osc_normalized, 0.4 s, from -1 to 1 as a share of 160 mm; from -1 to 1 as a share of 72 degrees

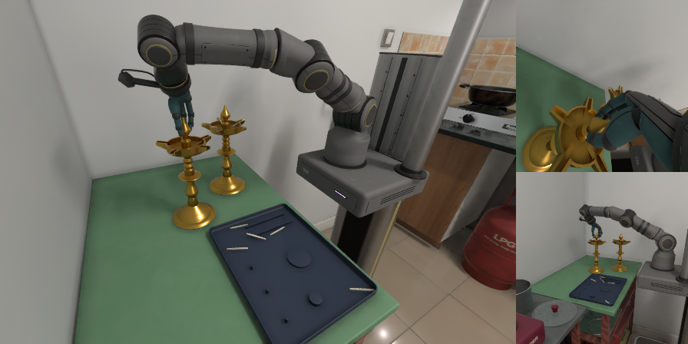R 550 -99 275, 0 1 -100, -52 -85 -1, 25, tips 13 19 104, 18 57 106, 4 57 105. Base. Camera 664 483 467, -44 -76 -48, -88 48 4

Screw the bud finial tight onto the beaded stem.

[-0.002, 0.005, -0.002, -0.001, -0.003, 0.165, 0.31, -0.004, -0.051, 0.008, 0.004, 0.043, 0.009, 0.000, 0.018, 0.000, 0.000, 0.000, 0.000]
